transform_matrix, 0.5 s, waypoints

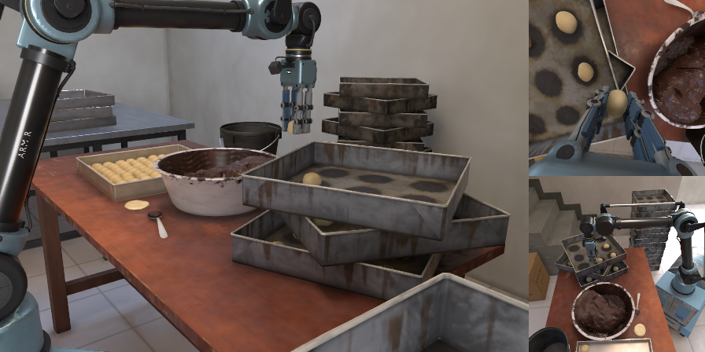R 748 -530 274, -1 1 -100, 77 64 0, 33. Camera -457 -602 478, 95 12 -27, 13 -99 0
matrix: -0.640 0.769 -0.006 0.748 0.769 0.640 0.012 -0.530 0.012 0.003 -1.000 0.274; gripper: 0.033

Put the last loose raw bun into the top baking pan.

matrix: -0.640 0.769 -0.004 0.769 0.769 0.640 0.003 -0.618 0.005 -0.001 -1.000 0.208
